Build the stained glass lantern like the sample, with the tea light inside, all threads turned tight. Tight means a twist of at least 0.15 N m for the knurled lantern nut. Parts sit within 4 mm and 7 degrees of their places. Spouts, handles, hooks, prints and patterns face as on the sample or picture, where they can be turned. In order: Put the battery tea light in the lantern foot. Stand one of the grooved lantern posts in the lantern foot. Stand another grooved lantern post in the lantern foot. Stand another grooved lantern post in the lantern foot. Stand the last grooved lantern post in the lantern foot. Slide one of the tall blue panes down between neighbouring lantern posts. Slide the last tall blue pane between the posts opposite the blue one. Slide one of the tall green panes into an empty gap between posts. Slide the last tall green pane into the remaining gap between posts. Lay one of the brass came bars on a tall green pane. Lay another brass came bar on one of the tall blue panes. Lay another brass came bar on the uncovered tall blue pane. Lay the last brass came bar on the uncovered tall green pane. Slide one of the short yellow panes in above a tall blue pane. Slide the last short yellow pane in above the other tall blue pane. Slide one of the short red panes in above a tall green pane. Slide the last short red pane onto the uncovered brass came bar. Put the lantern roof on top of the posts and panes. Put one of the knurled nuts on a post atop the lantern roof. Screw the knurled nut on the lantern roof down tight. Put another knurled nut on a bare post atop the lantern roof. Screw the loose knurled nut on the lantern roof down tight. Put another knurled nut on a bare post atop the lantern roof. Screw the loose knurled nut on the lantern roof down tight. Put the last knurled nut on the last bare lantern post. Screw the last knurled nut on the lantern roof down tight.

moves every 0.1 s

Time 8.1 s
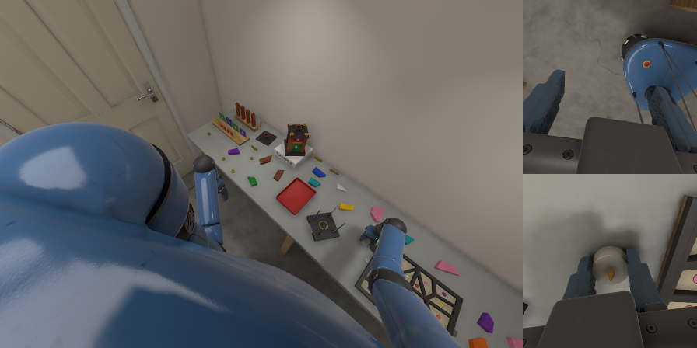C557 R635738301500600500585500448037e586643249 L449691346500600500586500448094e460657270

hold
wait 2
R500490500 L501501510500499500495
R500479499 L502502522500497500486
R501468499 L503502535501496499500
R502460498 L503503544501495499477
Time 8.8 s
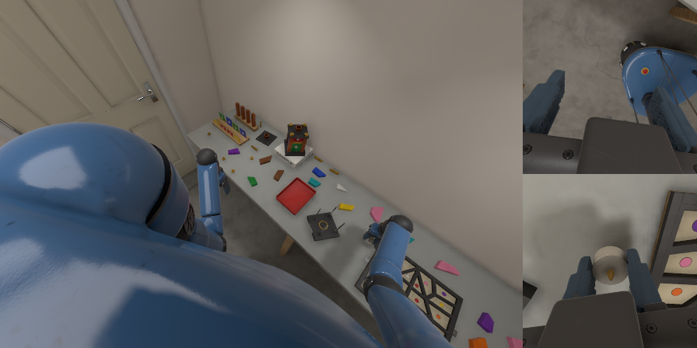C557 R635727301500600500585500448037e583646246 L450692357500600501588500453088e459657279

R506457494500504500500 L503504548501495500500
R511457490500508500500 L504504549501495500480
R514459486500511501500 L505503549502495499500
R517460484499513501500 L505503549502494499491
R517461484499515500500 L504503548502494500500
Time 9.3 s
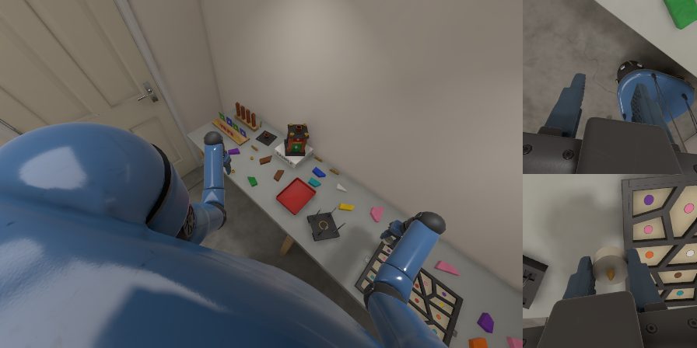C557 R642704294500600500574500433037e583648241 L452695384501600502593500462052e458651302

R516462485500514500500 L504503548502495500490
R513470488500511500500 L504504548502495499500
R509479492499508500500 L503504546502495499496
R504489496 L503503538501496500500
R501497499500501500500 L502501527501497500500
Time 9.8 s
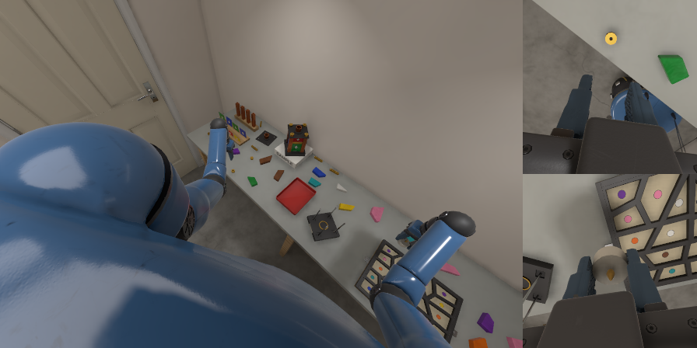C557 R647692289500600500563500422037e586647240 L455697408501600504595500470038e458639324

L501500514
R500500499
hold
hold
hold
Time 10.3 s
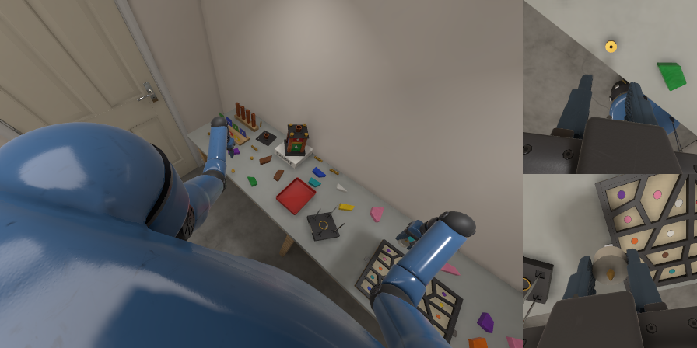C557 R647692289500600500563500422037e586647240 L455697410501600505596500471038e458636328

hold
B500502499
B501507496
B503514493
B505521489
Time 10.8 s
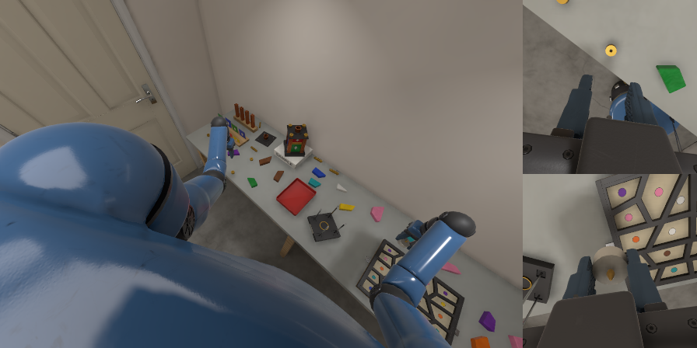C557 R647693290500600500563500422037e586647241 L454696411501600505596500471038e457636328

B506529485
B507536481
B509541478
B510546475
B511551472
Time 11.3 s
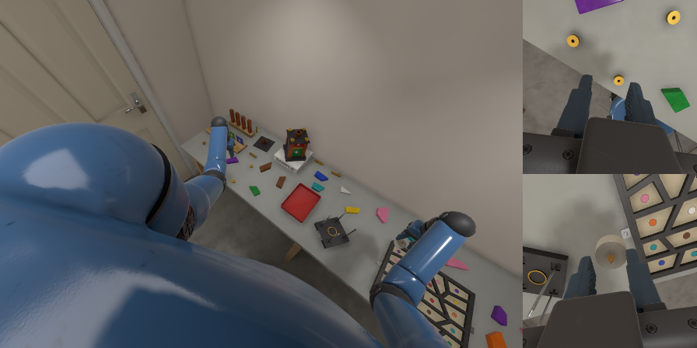C557 R647692289500600500563500422036e588647239 L455697410501600505596500471038e459636325

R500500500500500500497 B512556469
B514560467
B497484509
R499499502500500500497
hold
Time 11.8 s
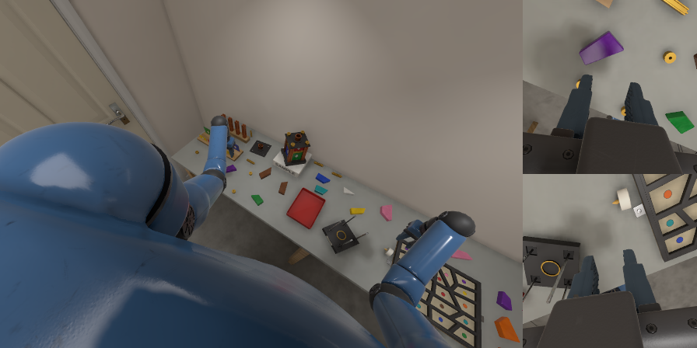C558 R650691287501600499563498422030e591647233 L457699407503600503596498471038e464635323

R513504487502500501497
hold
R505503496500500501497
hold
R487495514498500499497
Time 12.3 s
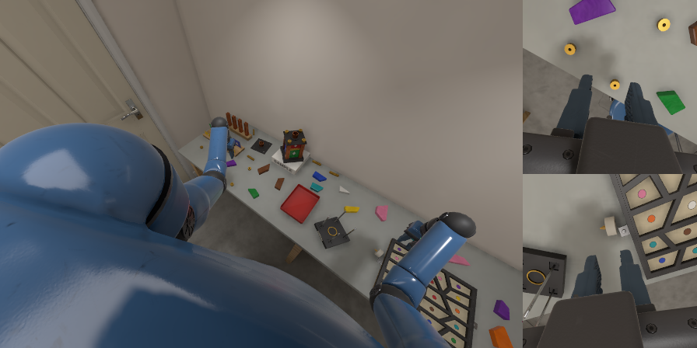C556 R646693290499600501563501422021e583647242 L453696411501600506596501471038e455636329

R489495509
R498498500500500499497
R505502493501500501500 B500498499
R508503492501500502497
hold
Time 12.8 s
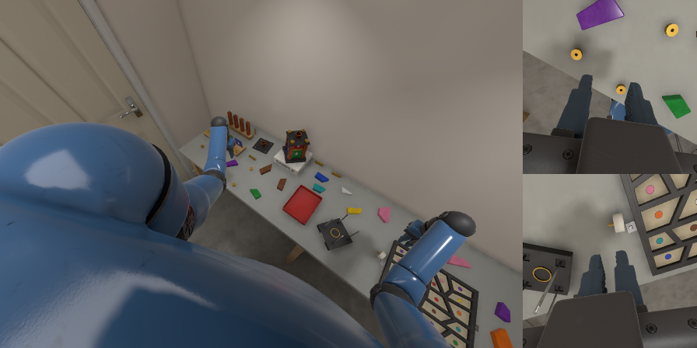C557 R647693290499600500563501422015e585647242 L454696411501600505596500471038e456636329

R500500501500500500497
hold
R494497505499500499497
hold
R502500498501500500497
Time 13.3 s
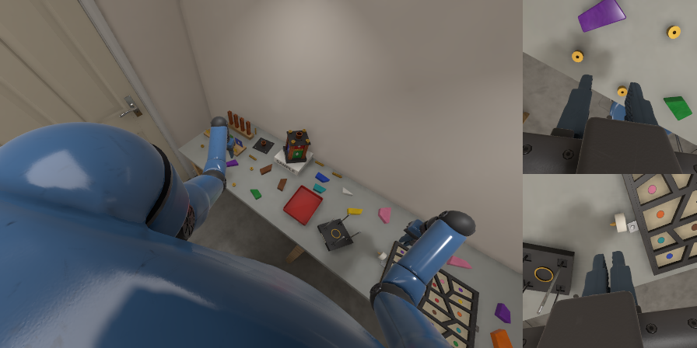C557 R648692289500600499563499422001e588647239 L455697409502600505596500471038e459636326

hold
hold
R500503499500504500506
R497505500499508500509
R497508500499513500500
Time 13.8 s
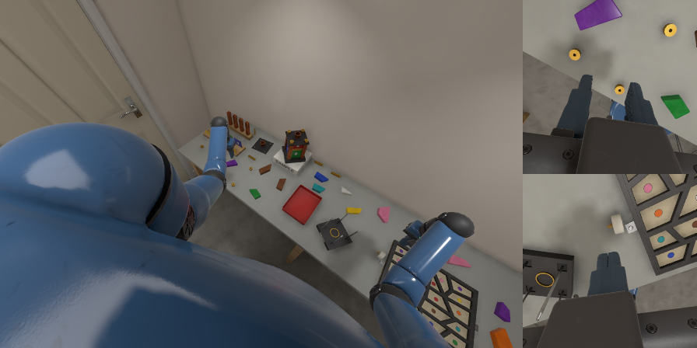C557 R647694289500600500556500417000e586647240 L455697410501600505596500471038e458636327

R498510499500516500513
R499512497500517500500
R500512497500518500505
R499512497500518500500
R499511498500518499505
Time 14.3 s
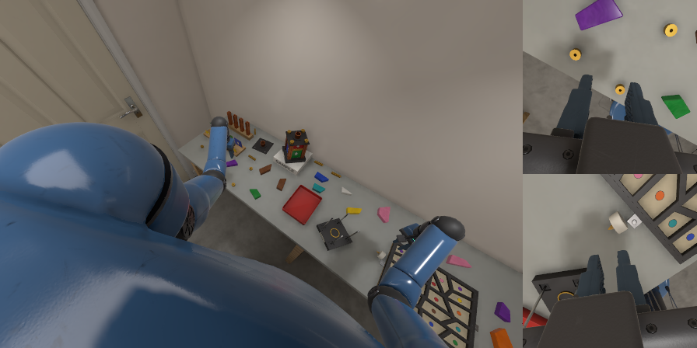C557 R646701288500600500525500403023e584648239 L454697410501600505596500471038e457636328

R498511499500518499500
R498511499500517500505
R498512498500517500500
R499512497500518500505
R499512497500518500500
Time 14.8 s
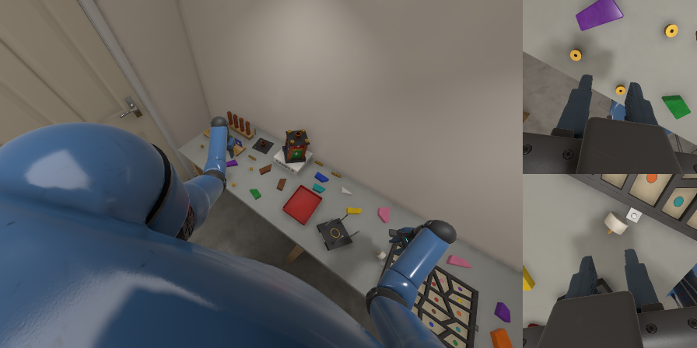C557 R646707287500600499491499400033e584649238 L455697410501600505596500471038e458636327

R499511498500518500505
R499511498500518500500
R499511498500518500505
R498511498500517500500
R498512498500517500505
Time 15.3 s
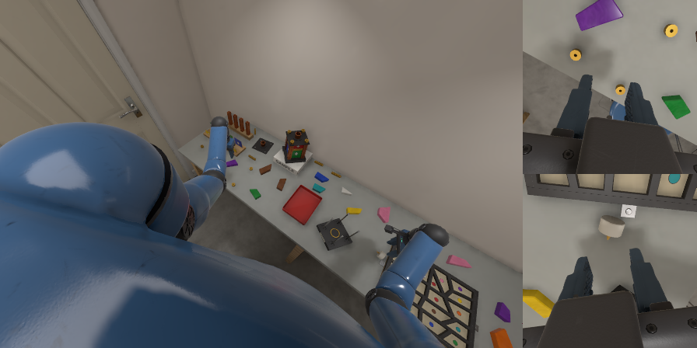C557 R645714286500600499458499409048e583649237 L455697410501600505596500471038e458636327

R499512498500518500500
R499511498500518500505
R499511498500517499500
R499511498500516500503
R499509499500514500500
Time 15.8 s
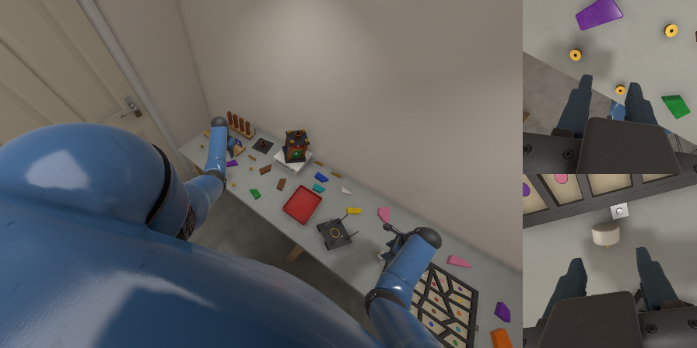C557 R645720285499600499431499428056e583649237 L455697410501600505596500471038e458636327

R499506499500510500500
R499503499500505500500
hold
hold
R502509500500500500500
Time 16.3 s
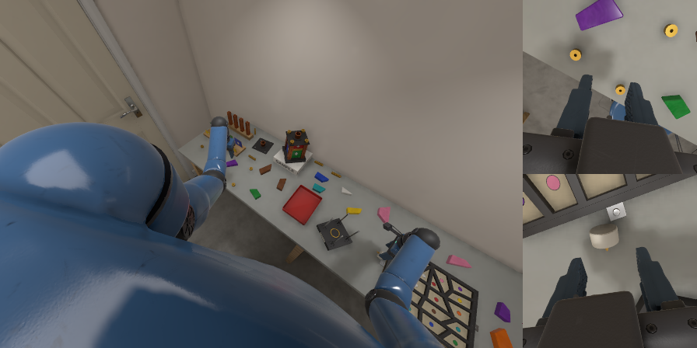C557 R644722285499600499426499433056e583649237 L455697410501600505596500471038e458636327

R503519501500501499500
R503522501
R502520500501501500500
R502511500
R501503500
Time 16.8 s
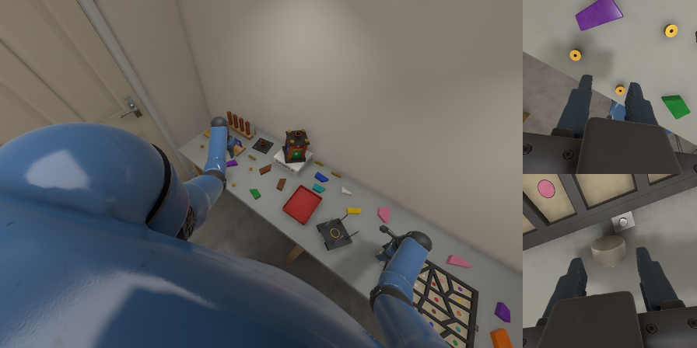C557 R646731285500600500425500434056e586647239 L455697410501600505596500471038e457636327

hold
hold
hold
hold
R500501500
R500503500
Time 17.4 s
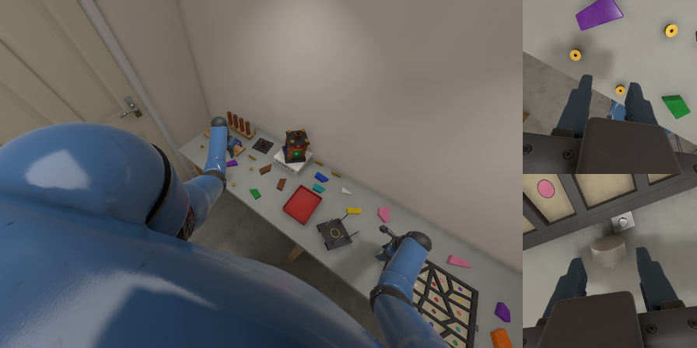C557 R646732285500600500425500434056e586647239 L455697410501600505596500471038e458636327

R500505500
R500505500
R500505500
R500505500
R500505500
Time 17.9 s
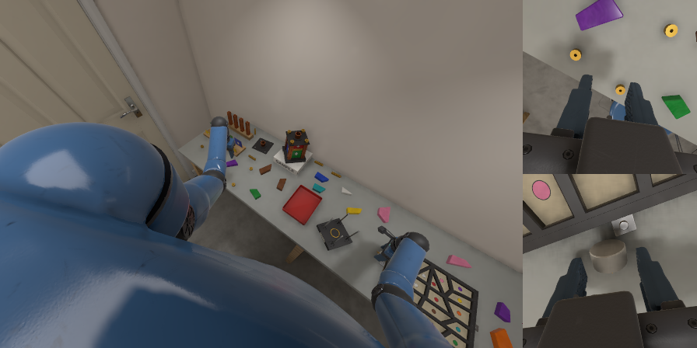C557 R646735285500600500425500434056e587647240 L455697410501600505596500471038e458636327

R500505500
R500505500
R500505500
R500503500
hold
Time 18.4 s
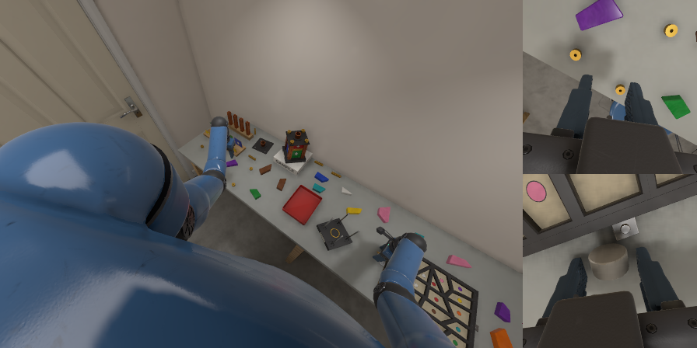C557 R646737285500600500425500434056e588646241 L455697410501600505596500471038e458636327

hold
R500500500500500500497
R500500500500500500496
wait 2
R500500500500500500497
hold
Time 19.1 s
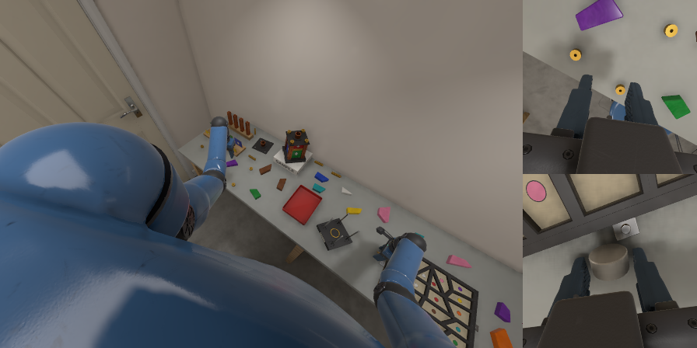C557 R646738286500600500425500434049e588646241 L455697410501600505596500471038e458636327

R500499499500500500497
hold
R500500500500500500497
hold
R500500500500500500497
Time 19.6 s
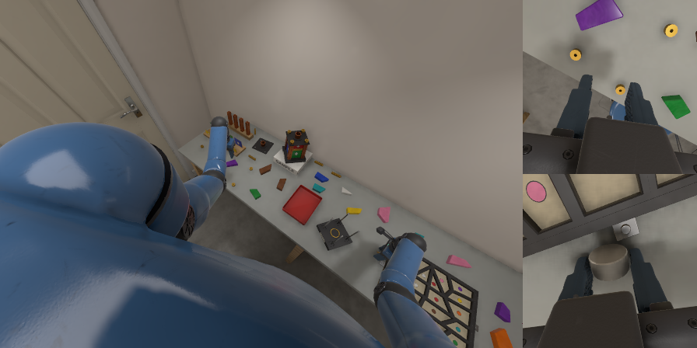C557 R646738286500600500425500434043e588646241 L455697410501600505596500471038e458636327

hold
R500499500500500500497
hold
R500500500500500500497
hold
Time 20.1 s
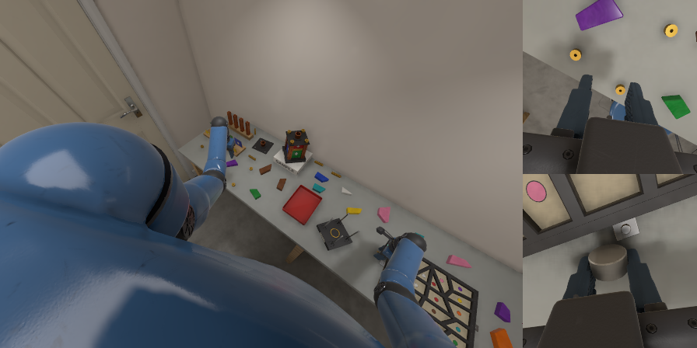C557 R646738286500600500425500434036e588646241 L455697410501600505596500471038e458636327

hold
R500499499500500500496
R500499499500500500509
hold
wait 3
R500489500
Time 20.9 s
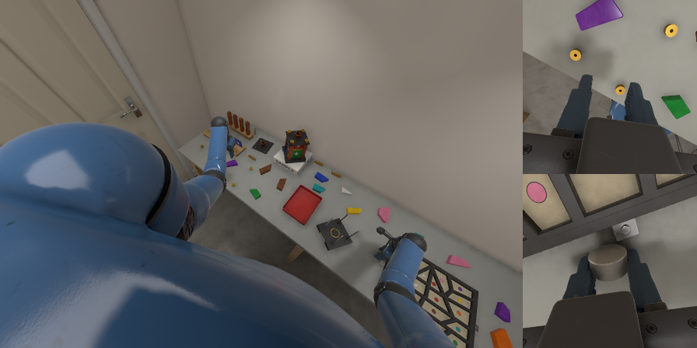C557 R646737285500600500425500434037e588646241 L455697410501600505596500471038e458636327

R499477500
R496466499
R491460496
R476472489
R460490483
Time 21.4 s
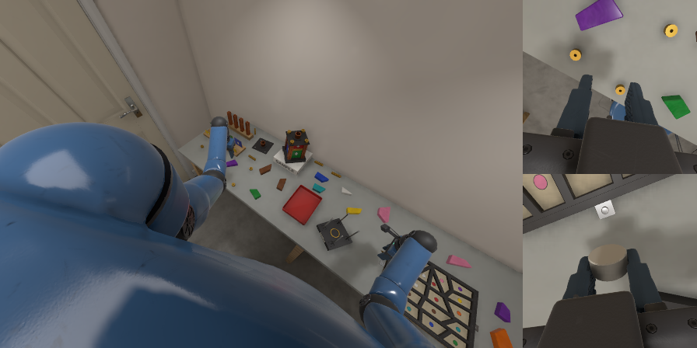C557 R638721282500600500425500434037e579651234 L455697410501600505596500471038e458636327

R454501480
R455503481500500500500
R463503484
R474502489
R487501495
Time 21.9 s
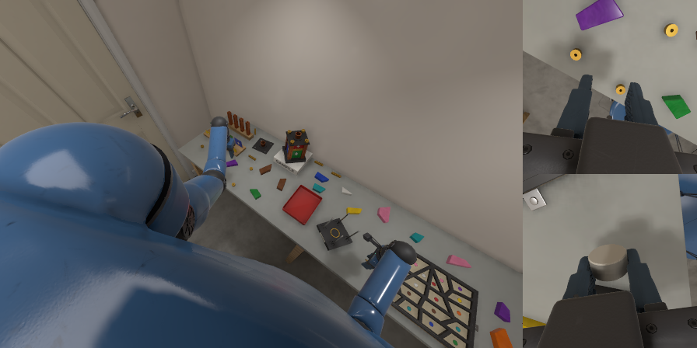C557 R619722274500600500425500434037e561657221 L455697410502600505596500471038e458636328

R496501499
hold
hold
R500501500503500503500
R499502500507500506500
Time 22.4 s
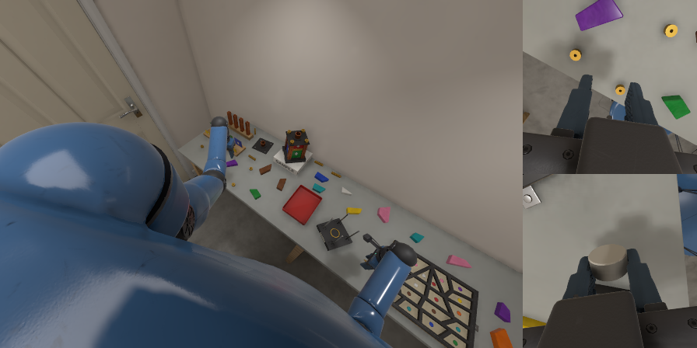C557 R619723274497600503425500434037e560657220 L455697410501600505596500471038e458636327

R499503501510500508500
R498504502512500511500
R498504502514500512500
R499504502514500512500
R499503502514500512500
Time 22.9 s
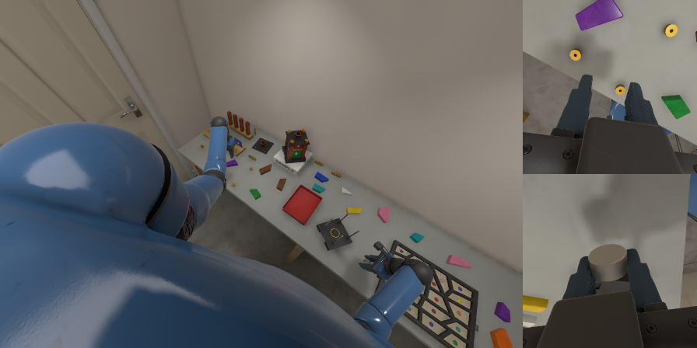C557 R618725276476593527425500434037e563657219 L455697410501600505596500471038e458636327

R498503502514500512500
R498503501514500512500
R499502501513500512500
R499502501513500512500
R499502501514500512500
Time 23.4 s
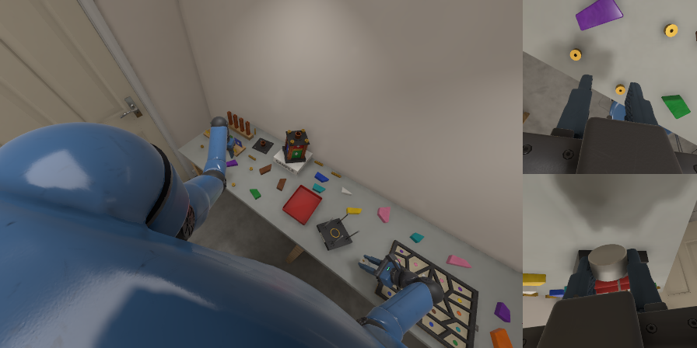C557 R617726276457575550425500434037e571655220 L455697410502600505596500471038e458636327

R498502501514500513500
R499503501513500512500
R501511500509500508500
R501520499504500504500
R500519499501500501500
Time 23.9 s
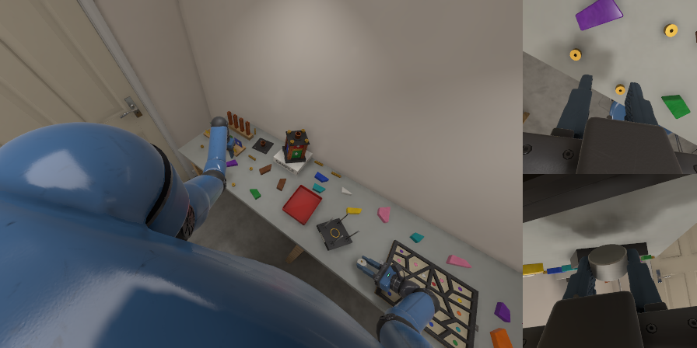C557 R617733277446557562424500434037e586651223 L455697410501600505596500471038e458636327

R499513499
R499507500
R499502500
hold
hold
R500500500500500500513
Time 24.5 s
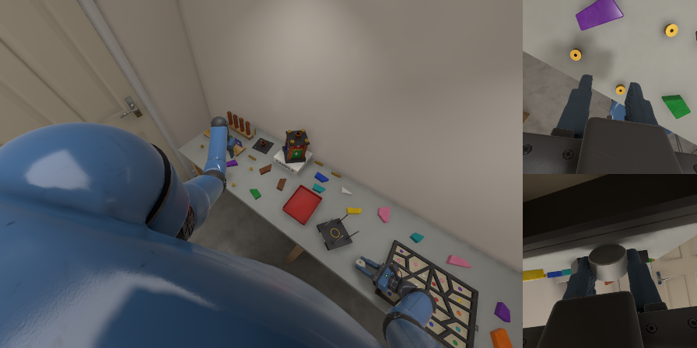C557 R617735277447558562425500434037e590649224 L455697410502600505596500471038e458636327

hold
hold
hold
hold
hold
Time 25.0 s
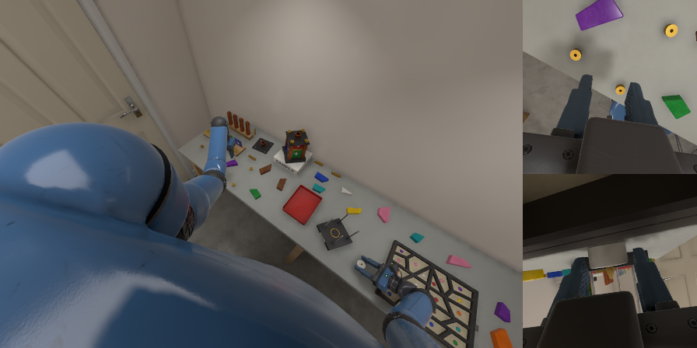C557 R617735277447558562424500434050e590649224 L455697410501600505596500471038e458636327

R501498500
R503490497
R504482495
R502480496496500497500
R501483498492500493500
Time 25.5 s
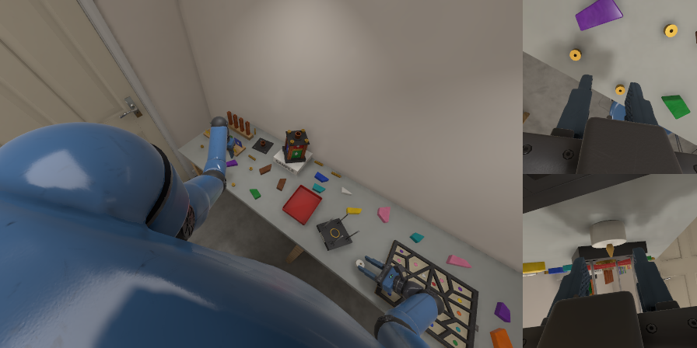C557 R618729275448561560424500434050e582652222 L454697410501600505596500471038e457636327

R500489499490500491500
R500495499488500490500
R500498500487500489500
R501498500487500489500
R501498499487500489500
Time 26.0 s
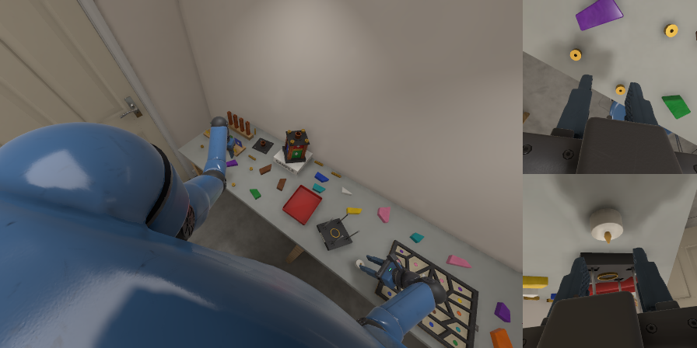C557 R618725275462582543424500434050e570656220 L455697410501600505596500471038e458636327

R500497499487500488500
R500497499487500488500
R500497499488500489500
R500497500488500489500
R500497500487500489500
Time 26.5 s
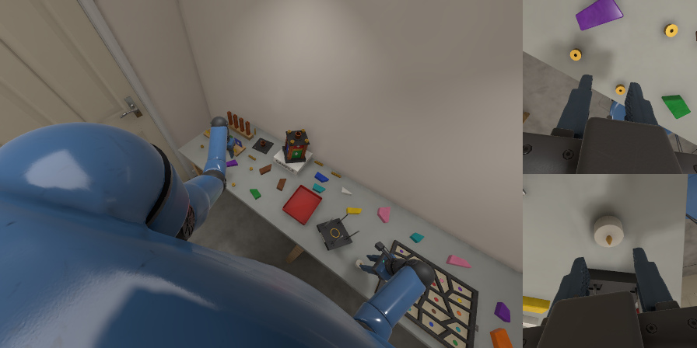C557 R619724274482596521424500435050e563657219 L455697410501600505596500471038e458636327

R501497500487500489500
R501497500488500489500
R500497500490500491500
R499498500493500494500
R500499499496500497500
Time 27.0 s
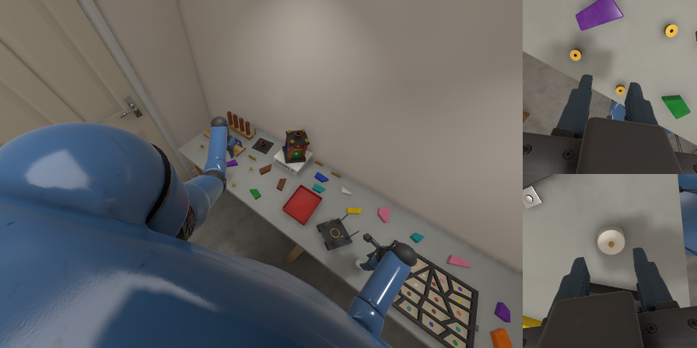C557 R619722274499600501424500435050e560657220 L455697410501600505596500471038e458636327

hold
hold
R499508500500496500505
R499518500500493500506
R499526500500494500500
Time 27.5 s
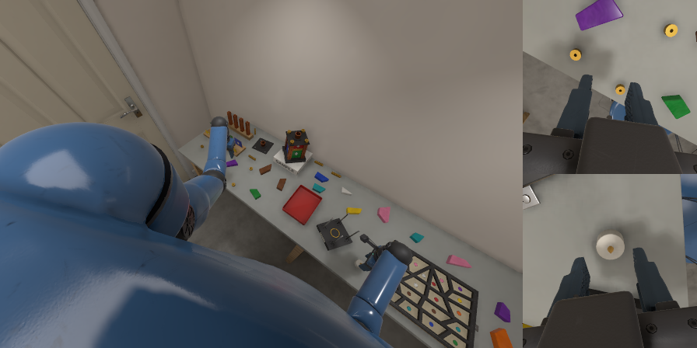C557 R619726274500600499428500431050e561657220 L455697410501600505596500471038e458636327

R499530500501496500500
R500525500
R500517500
R500508500500500500500
hold
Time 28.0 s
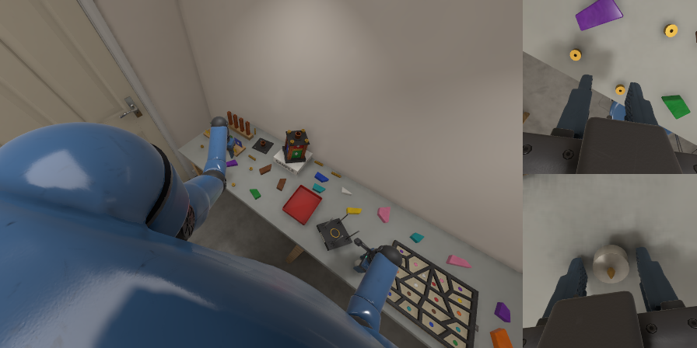C557 R618738274500600500431500428056e562657222 L455697410501600505596500471038e458636327

hold
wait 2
R500500500500500500497
R500500500500500500496
hold
R499500499500500500497
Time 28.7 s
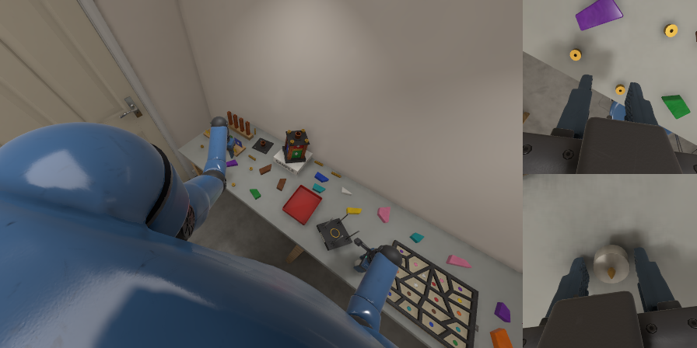C557 R618738274500600500431500428049e562657222 L455697410501600505596500471038e458636327

hold
R500500500500500500497
hold
R500499500500500500497
hold
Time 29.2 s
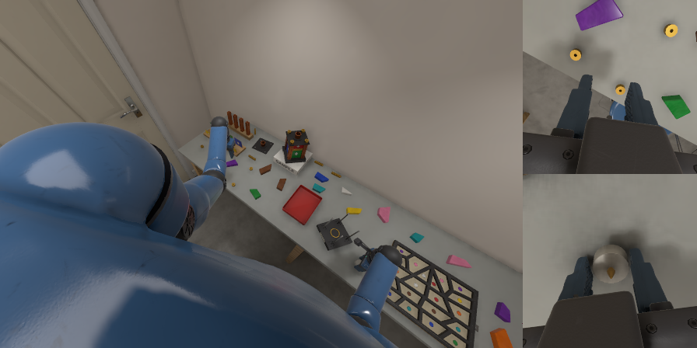C557 R618738274500600500431500428043e562657222 L455697410501600505596500471038e458636327

R500500500500500500497
hold
R500500500500500500497
hold
R500500500500500500497
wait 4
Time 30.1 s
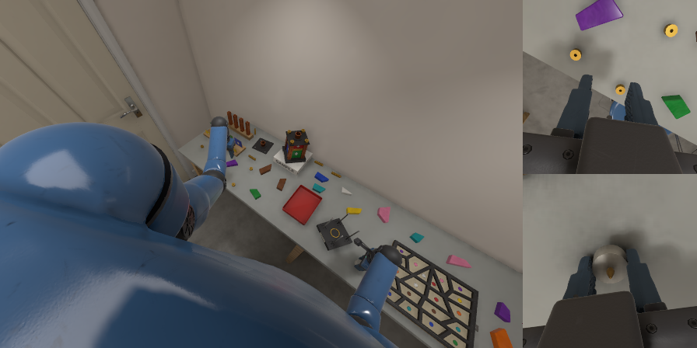C557 R618738275500600500431500428036e562657222 L455697410501600505596500471038e458636327

R500489499
R500476500
R499464502
R498455506
R497453513500504500500
